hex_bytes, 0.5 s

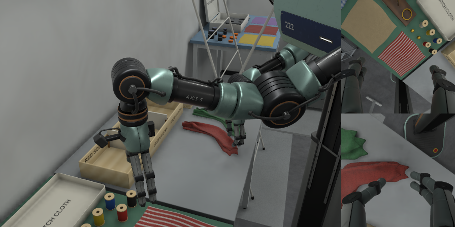R 238 734 1083, -1 100 5, 25 5 -97, 50, tips 0 -34 145, 12 33 147, -12 33 146. L -79 488 573, 0 100 0, -34 0 94, 126, tips 0 75 145, 12 -74 147, -12 -74 147. Base. Camera 800, -1 50 87, 100 1 0

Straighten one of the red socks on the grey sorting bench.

7F686197E8127FC81F9EA8008008008008008008007F47FF8047FD803800800800000800800800800800800800800800800800800
